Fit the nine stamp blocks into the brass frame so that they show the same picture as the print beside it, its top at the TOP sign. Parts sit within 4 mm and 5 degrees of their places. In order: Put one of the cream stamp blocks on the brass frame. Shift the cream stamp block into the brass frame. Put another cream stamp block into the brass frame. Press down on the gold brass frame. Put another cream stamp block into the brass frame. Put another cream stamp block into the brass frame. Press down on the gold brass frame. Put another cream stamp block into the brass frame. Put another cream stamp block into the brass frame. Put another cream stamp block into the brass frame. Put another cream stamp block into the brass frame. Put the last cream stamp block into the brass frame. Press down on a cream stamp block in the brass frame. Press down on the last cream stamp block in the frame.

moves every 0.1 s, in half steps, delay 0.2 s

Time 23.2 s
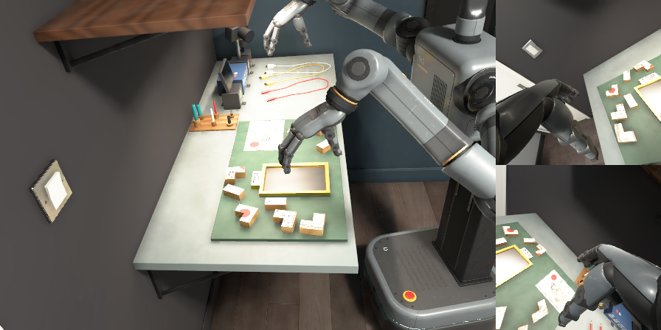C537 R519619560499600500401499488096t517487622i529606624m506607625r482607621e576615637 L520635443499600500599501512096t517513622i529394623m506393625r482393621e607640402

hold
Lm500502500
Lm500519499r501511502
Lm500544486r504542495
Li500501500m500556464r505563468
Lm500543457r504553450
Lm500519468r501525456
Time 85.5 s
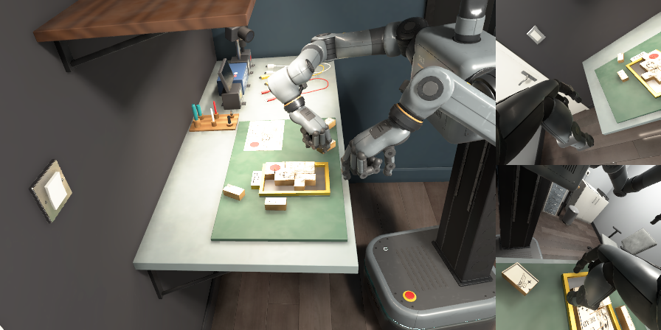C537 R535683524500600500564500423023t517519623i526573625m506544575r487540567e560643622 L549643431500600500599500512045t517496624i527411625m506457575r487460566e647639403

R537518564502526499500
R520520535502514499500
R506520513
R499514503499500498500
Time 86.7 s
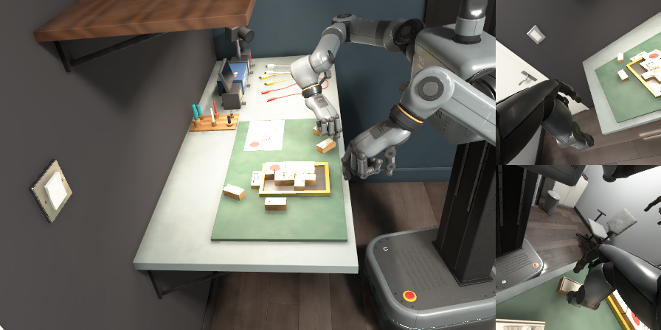C537 R544689541500600500544500410023t517519623i526573625m506544575r487540567e575639638 L549643431500600500599500512045t517496624i527411625m506457575r487460566e647639403

R499526498
R500522500
R500516500
hold
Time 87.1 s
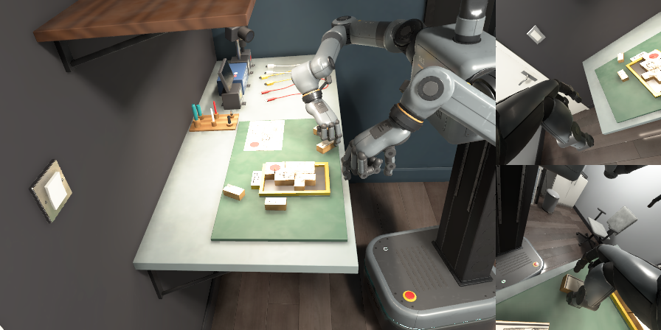C537 R544694541500600500543500410026t517517623i526575625m506544575r487540567e575641638 L549643431500600500599500512045t517496624i527411625m506457575r487460566e647639403

hold
hold
Rt500506500i499494500
Rt500512500i499488500
Rt500512500i499487500
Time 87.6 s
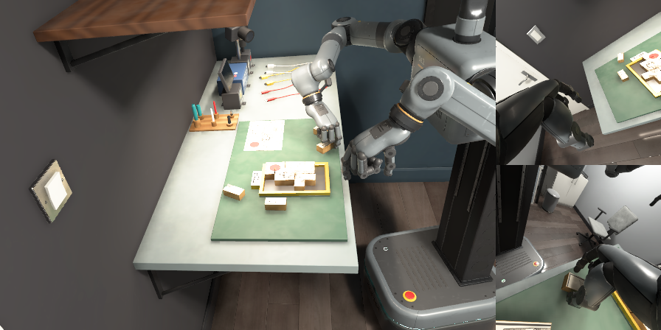C537 R544695541500600500543500410025t517518623i526574625m506544575r487540567e575642638 L549643431500600500599500512045t517496624i527411625m506457575r487460566e647639403

Rt500502500i500497499
Rt501507498i499492497m500500498r500500499
Rt502515495i499485494m500500497r500500497
Rt502521494i498481493
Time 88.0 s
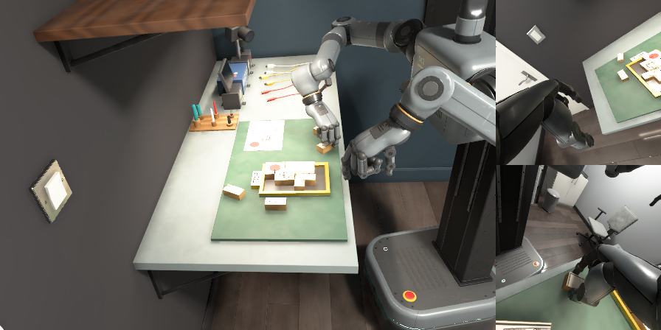C537 R544695541500600500543500410014t516525624i525566625m506544575r487540567e575642638 L549643431500600500599500512045t517496624i527411625m506457575r487460566e647639403

Rt503519495m500500497r500500497
R500494500t504519495i499481494m500500497r500500497
R500482500m500500497r500500497
R499462498500504500500m500500497r500500497
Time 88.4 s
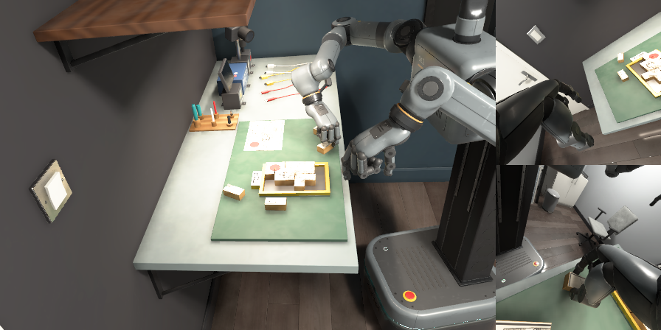C537 R544695541500600500543500410012t515527623i525565624m506544571r487540563e575642638 L549643431500600500599500512045t517496624i527411625m506457575r487460566e647639403

R495442494502508499500m500500497r500500497e496472502
R480442483502524499500e493474499
R462464468500548500500m500500497r500501498e491484496
R450486453500566500500
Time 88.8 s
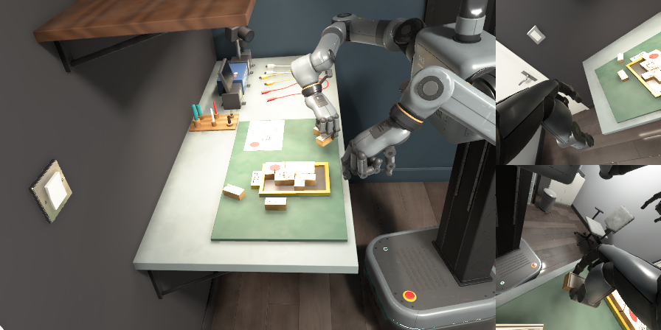C537 R543684539500600501535501406012t515526623i525565625m506544567r487540559e574637637 L549642431500600500599500512045t517496624i527411625m506457575r487460566e647638403

R443494448500574500500
R439500445501578502500t505519495i498481493m500501498r500501499
R438502444501580502500
R440502443501582502500
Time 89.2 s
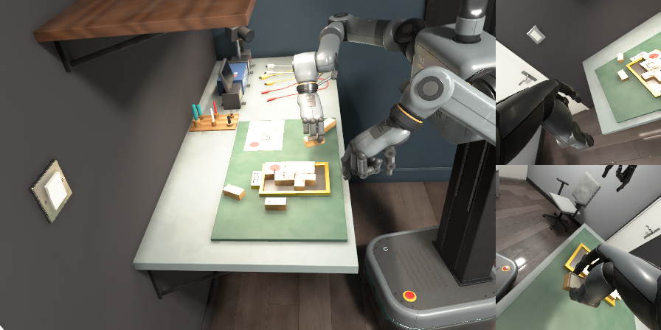C537 R532682530501600501490501401012t515526623i525565625m506544565r487541558e571637635 L549642431500600500599500512045t517496624i527411625m506457575r487460566e647639403

R440502443499582503500
R440502443500582504500
R438500444502580504500
R438500444501580502500
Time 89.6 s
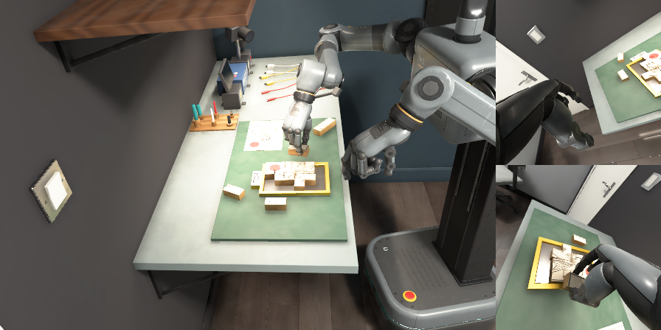C537 R517682516502600501429502430012t515526623i525565625m506545563r487542557e559645620 L549642431500600500599500512045t517496624i527411625m506457575r487460566e647639403

R440502443499582503500
R440502443502582504500e460506379
R438500444502582504500e467494371
R446502449502574504500
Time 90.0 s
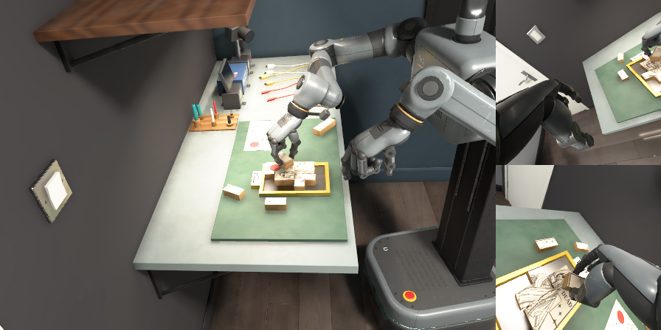C537 R504682504502600499401502484012t515526623i525565625m506545563r487542557e549648597 L549642431500600500599500512045t517496624i527411625m506457575r487460566e647639403

R457508459502560504500
R471512474502540504500t506520494r500501499
R488514488501520502500
R496512497
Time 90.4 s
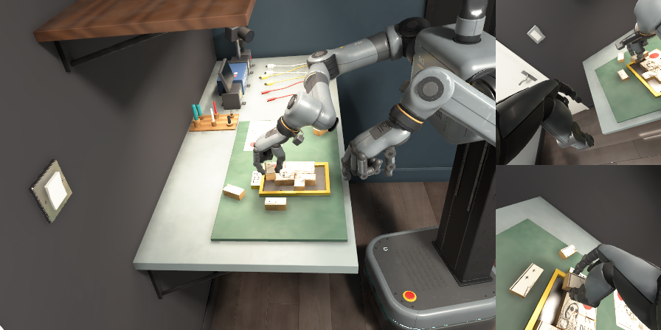C537 R494684494500600500404500528012t516526623i525565625m506545563r487542557e547647575 L549643431500600500599500512045t517496624i527411625m506457575r487460566e647639403

R500508500
R500504500
R500502500
hold
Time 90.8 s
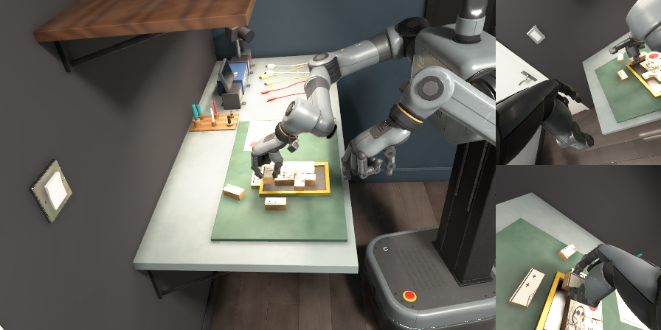C537 R494686494500600500405500531012t517526623i525565625m506545563r486543556e547648573 L549642431500600500599500512045t517496624i527411625m506457575r487460566e647639403

hold
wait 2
R500502500501502502500
R498506496504504503500
R498508496505504502500
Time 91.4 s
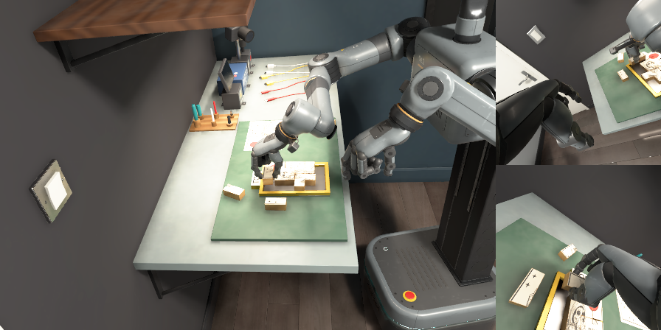C537 R494686494499600500405499531012t517526623i525565625m506545563r486543556e547648573 L549643431500600500599500512045t517496624i527411625m506457575r487460566e647639403

R499508498
R500508500
R500510500
R501510502
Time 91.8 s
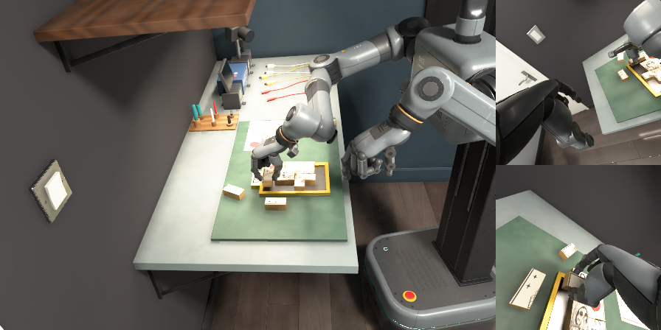C537 R493688494499600502406498533012t517526623i525565625m506545563r486543556e547648571 L549643431500600500599500512045t517496624i527411625m506457575r487460566e647639403

R502510504
R502508504
R504508503
R503510501
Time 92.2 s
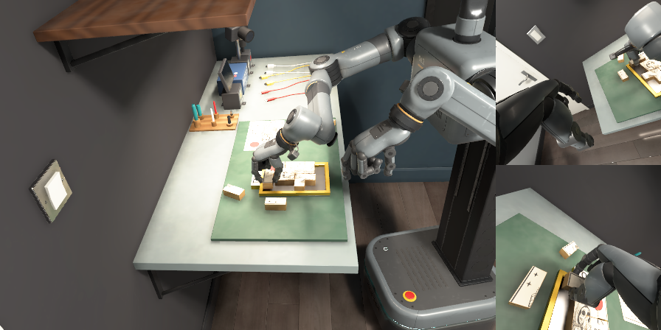C537 R494690494499600502406498533012t517526623i525565625m506545563r486543556e547649572 L549643431500600500599500512045t517496624i527411625m506457575r487460566e647639403

R500510500
R498510501
R498508501
R499508498
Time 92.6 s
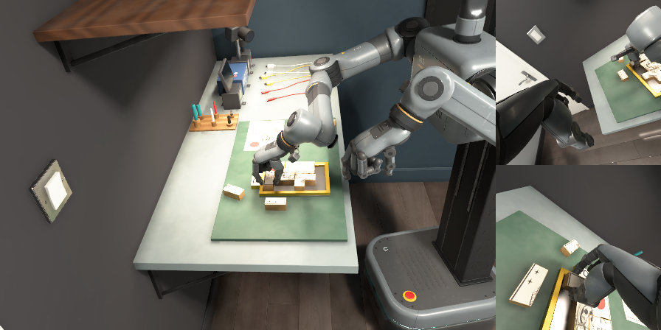C537 R494692494499600502406498533012t517526623i525565625m506545563r486543556e548651572 L549643431500600500599500512045t517496624i527411625m506457575r487460566e647639403

R499506498
hold
hold
Rt502510498i499490497
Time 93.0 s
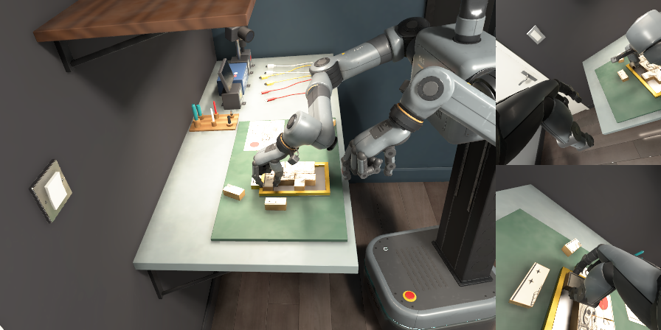C537 R494694494499600502406498533013t516526623i525566625m506545563r486543556e548651571 L549642431500600500599500512045t517496624i527411625m506457575r487460566e647639403

Rt500499500i500499500
Ri500501500
Rt500499500i500502500
Rt500499500i500502500
Rt500498500i500502500
Rt501491500i501509500m500499504r500499504
Rt501486500i502517500m500500506r500499505
Rt500483500i502524499m500500506r500499505
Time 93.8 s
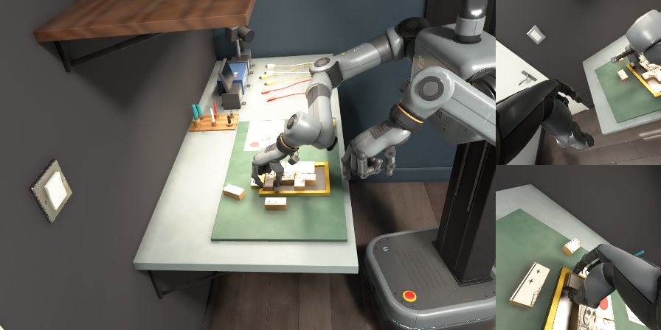C537 R493694494499600502406498533019t516522623i526570625m506545564r486543557e548651571 L549643431500600500599500512045t517496624i527411625m506457575r487460566e647639403

Rt500485500i502517499m500500506r500499505
Ri501507500m500499505r500499505
Rm500499504r500499504
hold
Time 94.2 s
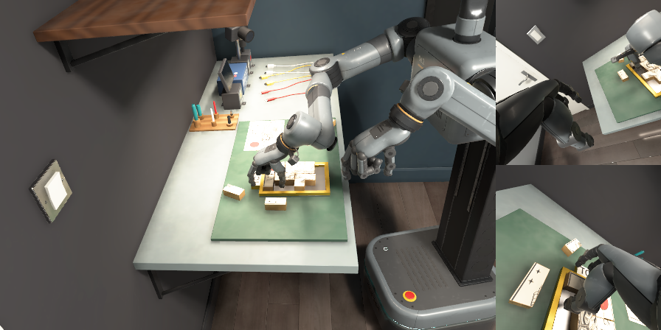C537 R493694494499600502406498533048t517503623i528592624m506544572r487541564e548651571 L549643431500600500599500512045t517496624i527411625m506457575r487460566e647639403

Ri500499500
Rm500500501r500500501
hold
R501498502
hold
R500498500
R500496500
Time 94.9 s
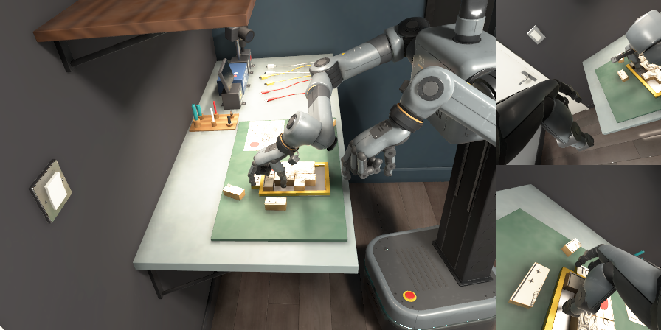C537 R494693494499600502406498533049t517502623i528591625m506544575r487540567e548651572 L549643431500600500599500512045t517496624i527411625m506457575r487460566e647639403

R500490500
R500482500e496486502
R502468495
R503456487500498500500
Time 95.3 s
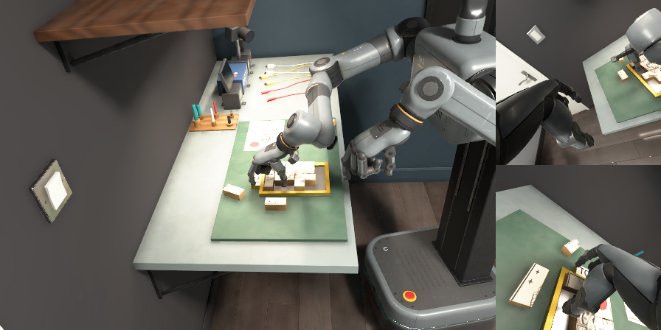C537 R494692494499600502406498533049t517502623i528591625m506544575r487541567e547650572 L549643431500600500599500512045t517496624i527411625m506457575r487460566e647639403

R507460465
R514478437497496499500
R517498427497496499500
R514510435497498499500
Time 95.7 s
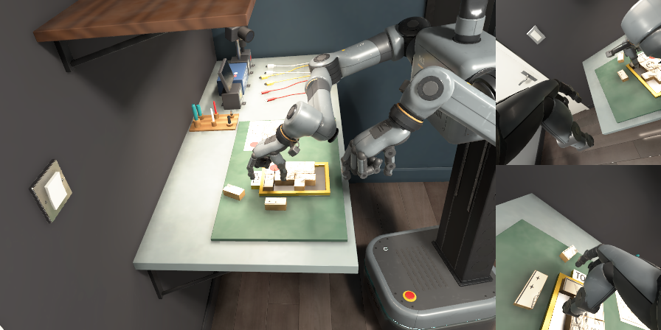C537 R495684489499600502405498532049t517502623i528591625m506544575r487541567e548646565 L549642431500600500599500512045t517496624i527411625m506457575r487460566e647639403

R509516455497498499500
R505520482e504498485
R501518497
hold
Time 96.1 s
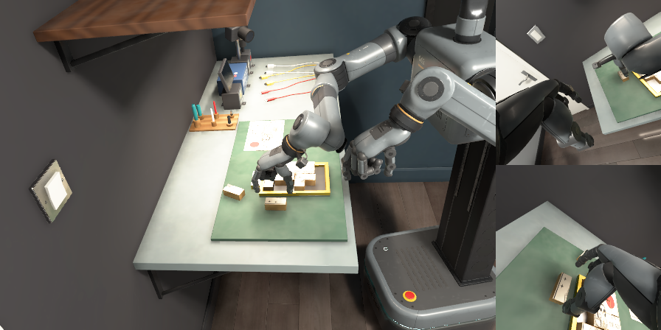C537 R498687476500600500404500530049t517502623i528591625m506544575r487541567e550646556 L549643431500600500599500512045t517496624i527411625m506457575r487460566e647639403

R500504500
hold
hold
hold
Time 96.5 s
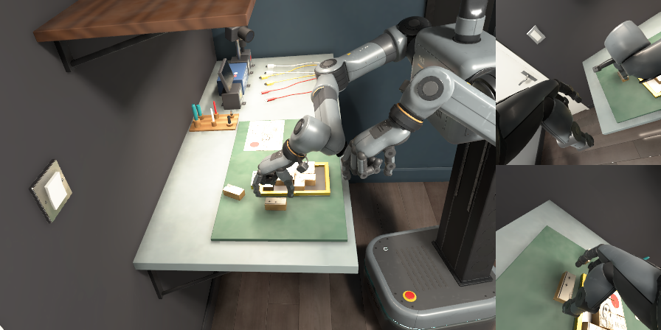C537 R497689476500600500404500530049t517502623i528591625m506544575r487541567e550646556 L549643431500600500599500512045t517496624i527411625m506457575r487460566e647639403

R502506499
R502512499
R502518499
R502522499
R502518499
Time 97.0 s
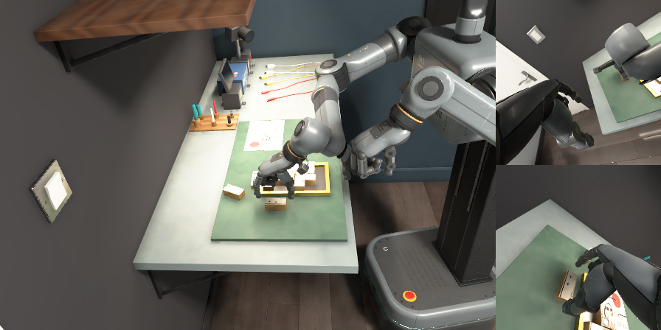C537 R498690476500600500405500530049t517502623i528591625m506544575r487541567e550647556 L549643431500600500599500512045t517496624i527411625m506457575r487460566e647639403

R500512500
R500506500
hold
hold
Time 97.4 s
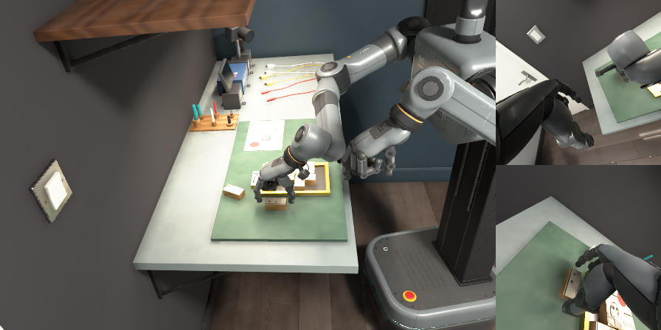C537 R498694476500600500404500530049t517502623i528591625m506544575r487541567e551649556 L549643431500600500599500512045t517496624i527411625m506457575r487460566e647639403

Rt500503500i500496500
Rt500509500i499491500
Rt500512500i499487500
Rt500507500i500498500
Rt501504500i500495500m500500499r500500499
